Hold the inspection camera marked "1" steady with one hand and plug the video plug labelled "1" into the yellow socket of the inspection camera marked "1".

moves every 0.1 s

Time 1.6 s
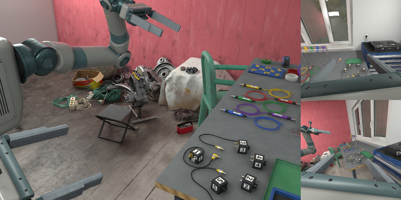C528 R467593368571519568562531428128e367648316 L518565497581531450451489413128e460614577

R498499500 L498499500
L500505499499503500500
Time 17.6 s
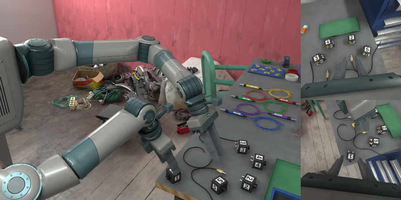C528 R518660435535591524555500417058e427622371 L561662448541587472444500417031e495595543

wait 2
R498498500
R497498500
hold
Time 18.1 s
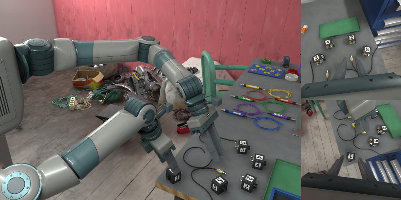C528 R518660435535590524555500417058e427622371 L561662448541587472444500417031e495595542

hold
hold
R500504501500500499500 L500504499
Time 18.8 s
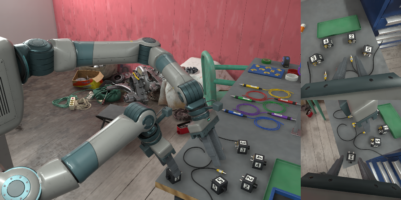C528 R519665436538589525555500417058e426625371 L562667447541587472444500417031e496597541

R504520503502501496500 L504522496
R503517503502500497500 L502517497e504504491
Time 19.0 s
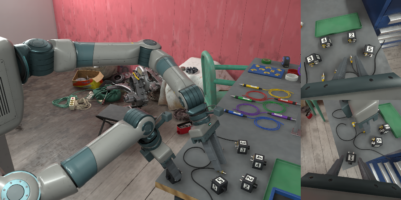C528 R520669437540588526555500416058e425628371 L563671446541587472445500417031e496599540

R502513502501500497500 L502513497e503503493
R500508502501500498500
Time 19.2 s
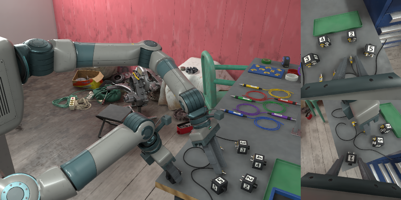C528 R521671437541587527555500416058e424630371 L563674446541587472445500417031e496599539

R499503501
L499500500
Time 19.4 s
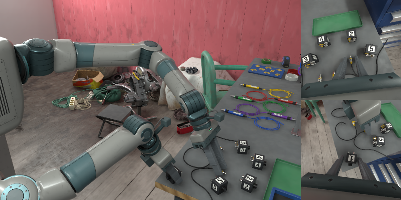C528 R521672437542587527555500416058e424631371 L564674445541587472445500417031e497599538

hold
hold
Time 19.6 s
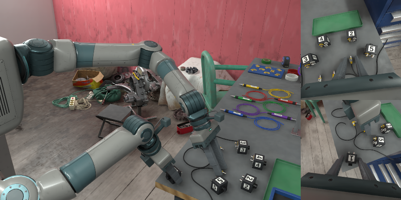C528 R521672437542587527555500416058e424631371 L564675445541587472445500417031e497599538

R499499500500500500460 L499499500500500499469
R499499500500500500460
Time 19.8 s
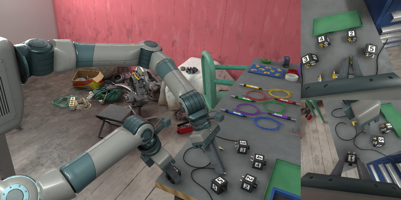C528 R521672437542587527555500416040e424631371 L564675445542586472445500417010e497599538

R499498500500500500460 L498498500
R498498500500500500490
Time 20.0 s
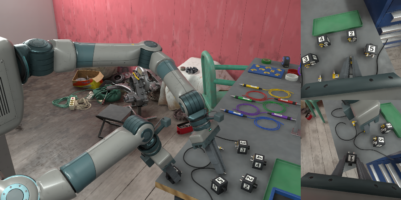C528 R521672437542587527555500416039e424631371 L564675445542586472445500417009e497599538

R498498500500500500490
R498498500500500500490
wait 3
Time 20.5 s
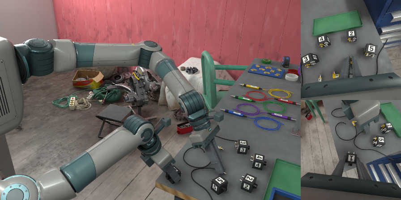C528 R521672437541587527555500416039e424631371 L564675446542586472445500417009e497599538

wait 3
L498493500500502500500
L498486500500504500500
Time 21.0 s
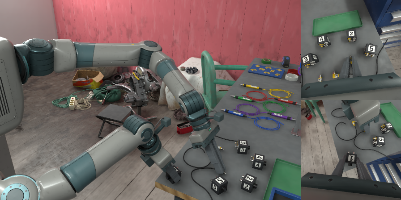C528 R521672437541587527555500416039e424631372 L564674445542586472444500417009e496599539

L497481501500508500500
L496479502500512500500
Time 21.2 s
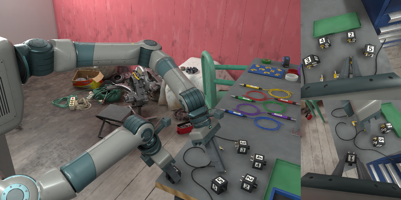C528 R521672437541587527555500416039e424631372 L563672446541586471442500419009e496598540

L494479503500517500500
L493479503500520500500
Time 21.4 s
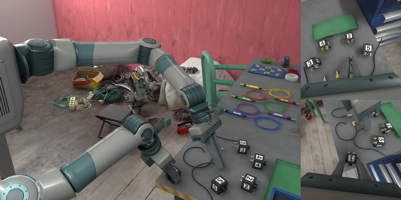C528 R521672438541587527555500416039e424631371 L563669446538586467435500424009e495597541

L491480504500522500500
L490482503500523500500
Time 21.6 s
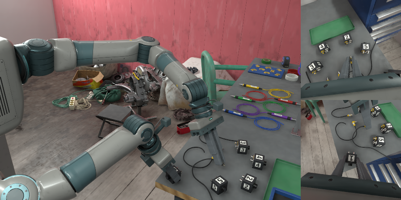C528 R521672438541587527555500416039e424631371 L562666447534586463426500432009e494596544

L489483504500523500500
L489484503500523500500
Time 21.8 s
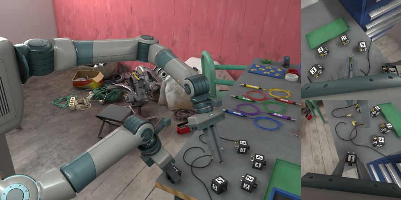C528 R521672438541587527555500416039e424631371 L560663447529587459418500442009e493595545

L488486503499523500500
L488488503499523500500
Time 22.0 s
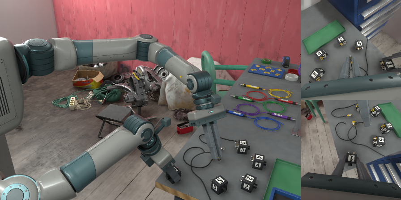C528 R521672437541587527555500416039e424631371 L558661448524586456412500453009e493594547

L487489503500523500500
L487490502500523500500
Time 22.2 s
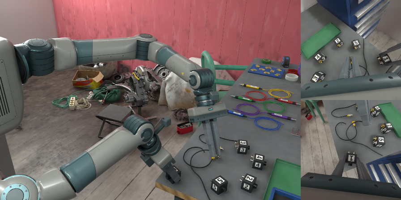C528 R521672438541587527555500416039e424631371 L557659448518586453406500465009e492594547

L486492502500523500500
L486494502500523500500
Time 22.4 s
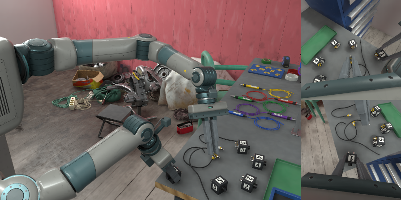C528 R521672438541587527555500416039e424631371 L555658449512586451403500477009e492594547

L486495501500523500500
L486496501500523500500e506500490
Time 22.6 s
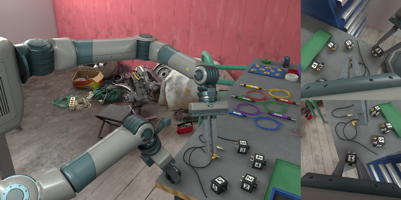C528 R521672437541587527555500416039e424631371 L553657449505586450401500490009e493594547

L486498501500523500500
L486499501500523500500
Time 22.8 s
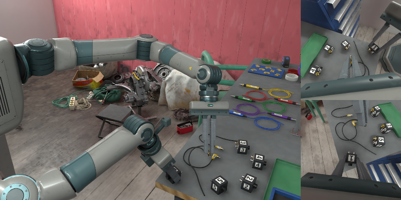C528 R521672437541587527555500416039e424631371 L551657449499586449400500503009e493594546

L486501500500523500500
R499499500 L486502499500523500500
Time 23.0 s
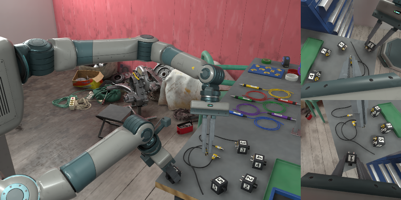C528 R521672437541587527555500416039e424631371 L549657449492586450401500515009e494594544

L486504499500523500500
L487505499500523500500
